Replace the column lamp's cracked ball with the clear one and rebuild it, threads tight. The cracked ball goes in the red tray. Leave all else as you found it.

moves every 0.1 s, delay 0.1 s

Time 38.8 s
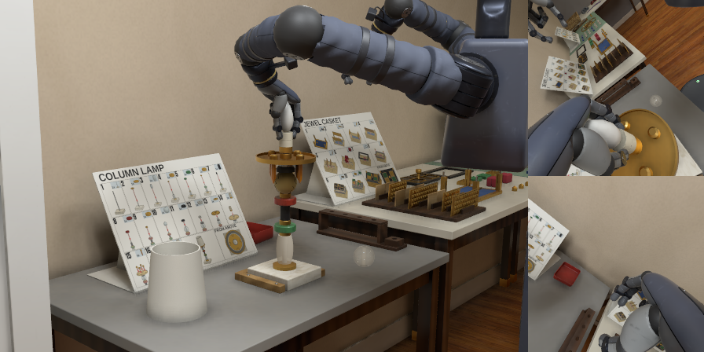C511 R571523717500600500424500565050t515514624i524579625m506579625r490540567l479539560e646493756 L519551650500600499449499414022t514473624i524434625m506436625r490459558l478459552e524492554

L502500500501455500500r500499499l500499499e521464486
L502500501501461501500
L502500501500467501500
L502500501500470500500t505480494m500507497r499498499
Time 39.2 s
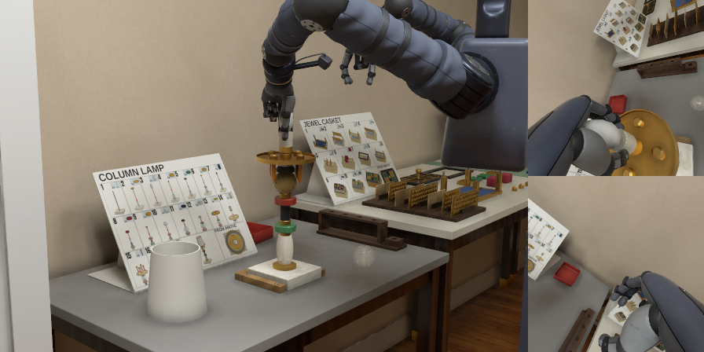C511 R571523717500600500424500565050t515514624i524579625m506579625r490540567l479539560e646493756 L519551649500600500503500400022t514473624i524435625m506436625r490458556l478458551e531480551

L502500501500471500500e527454525
L502500501499472501500e522465524
L502500501499473501500e514479520
L502500501500473501500e505490514
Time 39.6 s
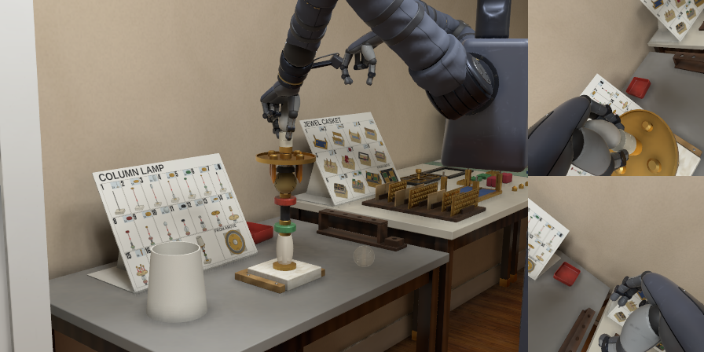C511 R571523717500600500424500565050t515514624i524579625m506579625r490540567l479539560e646493756 L519551649501600500544499410022t513473624i523435625m506436625r490457556l478458551e540464559

L501500501500471500500e497500511
L501500502500462500500e487509515
L501500502500451501500t507480494e480516525
L501500502500445501500e480515537
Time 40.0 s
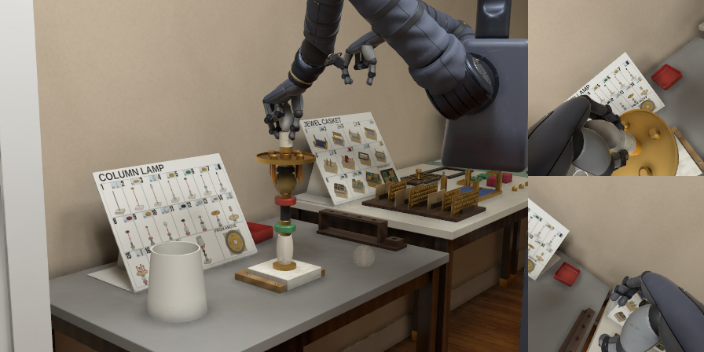C511 R571523717500600500424500565050t515514624i524579625m506579625r490540567l479539560e646493756 L519551649501600500580499439022t513473624i524435625m506436625r490457556l478458551e539463564

L501500502499444500500
L501500503499444500500
L501500503499444501500
L501500502499444501500
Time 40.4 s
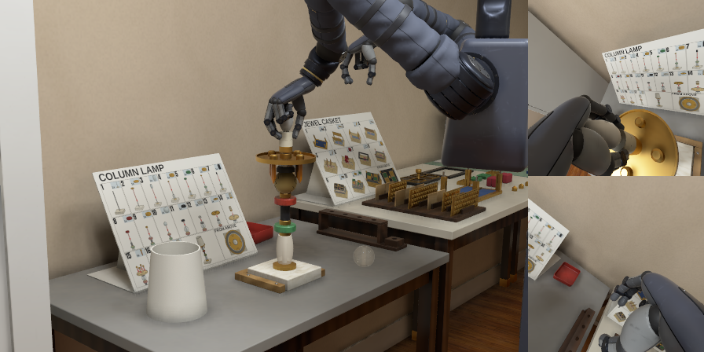C511 R571523717500600500424500565050t515514624i524579625m506579625r490540567l479539560e646493756 L519551649501600501599499516022t514473624i524434625m506436624r490457556l478458551e535466582

L500500502499445500500e497514539
L500500502499451499500
L500500502499461500500
L500500502499477500500
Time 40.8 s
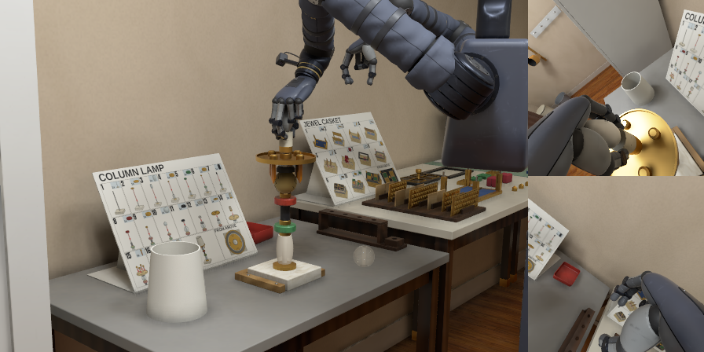C511 R571523717500600500424500565050t515514624i524579625m506579625r490540567l479539560e646493756 L519551649500600501559499581022t514472624i524434625m506436625r490457556l478458551e535470597

L499500501500491500500
L499500501
hold
Lt505485496i498510498m500506498
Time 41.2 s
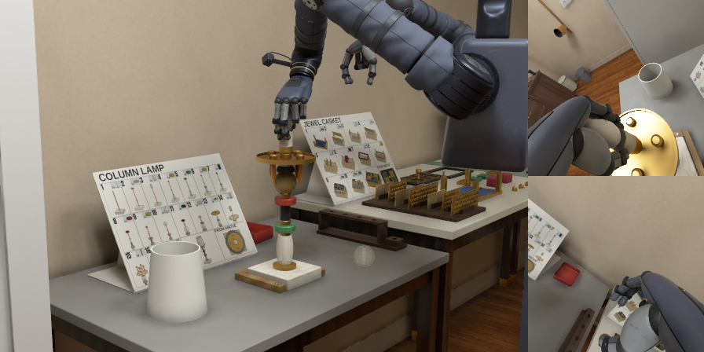C511 R571523717500600500424500565050t515514624i524579625m506579625r490540567l479539560e646493756 L519551649500600501540499592022t515472624i524433625m506436625r490457556l478458551e535472600

Lt502494499i499504499m500502499
L499500501500501500500t500501500i500499500m500499500
L499500501500502500500t500502500i500498500m500498500
L499500501500504500500t500503500i500497500m500497500
